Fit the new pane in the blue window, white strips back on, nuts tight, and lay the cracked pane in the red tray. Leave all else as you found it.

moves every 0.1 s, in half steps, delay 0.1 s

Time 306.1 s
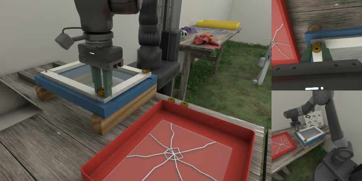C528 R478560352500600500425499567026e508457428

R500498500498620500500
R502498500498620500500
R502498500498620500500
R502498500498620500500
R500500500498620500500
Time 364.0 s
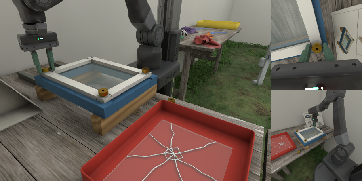C528 R418561395500600500437500422034e480454445

R500498502500382500500
R500500502500380500500
R502500502500380500500
R502498500500408500500
R502498500500456502500
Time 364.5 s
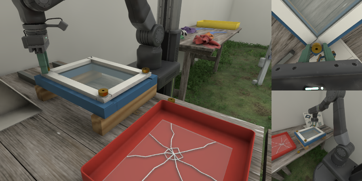C528 R418561395500600500541500409034e480455445

R502498500500488502500
hold
hold
R502498502500500500466
hold
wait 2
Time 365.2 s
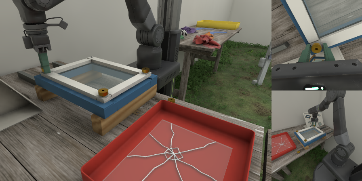C528 R418561395499600500559500419034e480454445

hold
hold
R502500500500526500500
R502500500498570500500
R502500500498600500500
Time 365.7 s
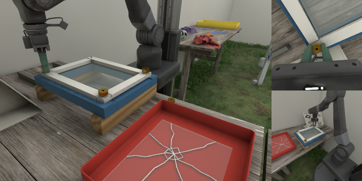C528 R418561395499600500547500412025e480454445

R502498500498608500500
R502498500498594500500
R502498500498566500500
R502498500498546500500
R502498500498538500500
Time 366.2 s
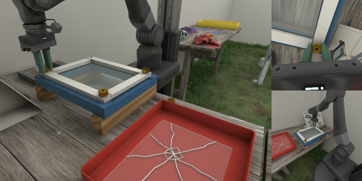C528 R418561395500600500470500405025e480455445

R502498500498536500500
R502498500498536500500
R502498500498536500500
R502498500498538500500
R502498500498538500500
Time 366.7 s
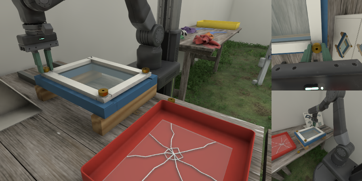C528 R418561395500600501440500420025e480455445

R502498500498536500500
R502498500498536500500
R502498502498538500500
R502498502498554502500
R502498502498582502500
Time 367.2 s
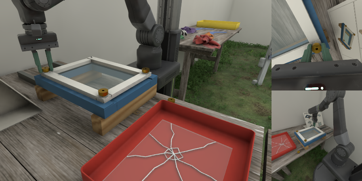C528 R418561395500600500415500447025e480455445

R502498502498602500500
R502498502500610500500
R502498502500612500500
R504498503500612500500
R504498501500594500500
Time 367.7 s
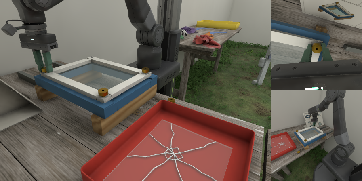C528 R418561394500600500408500538025e480455445

R504498501500564500500
R504498501500544500500
R504498501500538500500
R504498501500538500500
R504498501500538500500
